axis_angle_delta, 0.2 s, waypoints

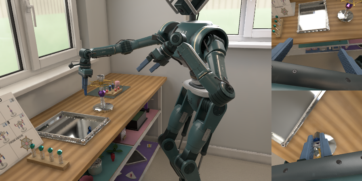R 647 -213 175, 13 4 -99, 21 -98 -1, 15. L 388 194 356, 59 -43 -68, -76 -60 -27, 110. Base. Camera 792 1293 660, -29 -90 -33, -95 31 -3

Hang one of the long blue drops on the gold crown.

right position: -1.1 -0.3 -0.2; gripper: 0.0
left position: 0.0 0.0 0.0
